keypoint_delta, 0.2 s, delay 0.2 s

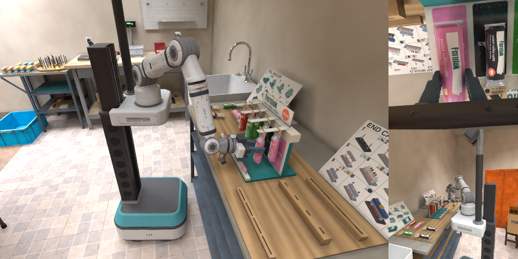R 276 524 743, 97 17 18, -18 0 98, 36. Base. Camera 1491, 0 51 86, 100 1 0

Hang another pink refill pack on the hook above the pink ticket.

R532499506498500505500500496 B500500500
